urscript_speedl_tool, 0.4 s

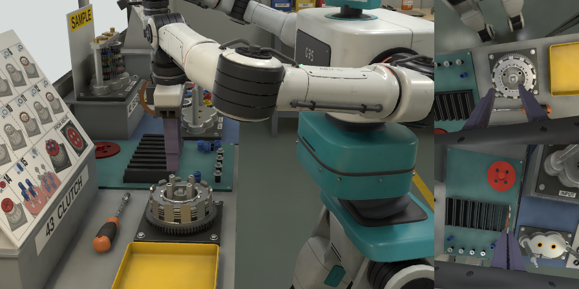R -157 343 1357, 1 100 3, 5 -3 100, 2. L -86 409 956, 1 99 11, -2 11 -99, 54. Base. Camera 549, 0 37 93, 100 0 0

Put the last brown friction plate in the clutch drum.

speedl(in_tool([-0.007, -0.100, -0.141, 0.35, 0.01, 0.00]), a=5) # right
rq_move(254) # right
speedl(in_tool([-0.070, -0.089, -0.071, 0.64, 0.08, -0.21]), a=5) # left
rq_move(148) # left
set_base([0.000, 0.000, 0.000])
